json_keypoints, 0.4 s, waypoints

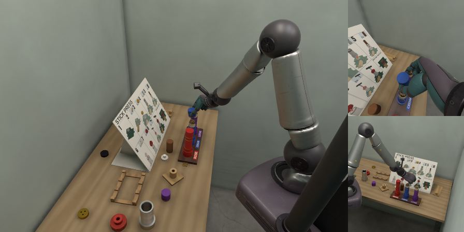R 584 55 201, 33 39 -86, 77 -64 1, 21, tips 15 21 124, 16 68 125, 6 46 62, -10 43 56, -22 42 51. Base. Camera -173 602 834, 70 -41 -58, -48 -88 4
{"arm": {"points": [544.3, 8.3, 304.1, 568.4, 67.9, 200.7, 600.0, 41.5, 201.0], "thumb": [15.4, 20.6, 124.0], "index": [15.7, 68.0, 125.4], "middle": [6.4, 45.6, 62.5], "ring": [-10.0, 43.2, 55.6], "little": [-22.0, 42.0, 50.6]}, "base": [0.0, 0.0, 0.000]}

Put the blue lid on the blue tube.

{"arm": {"points": [522.7, 24.3, 302.6, 551.6, 78.2, 198.5, 571.5, 61.6, 198.7], "thumb": [16.0, 33.1, 121.8], "index": [17.3, 54.6, 122.1], "middle": [6.5, 45.6, 62.4], "ring": [-10.1, 43.5, 55.5], "little": [-21.6, 42.0, 50.5]}}
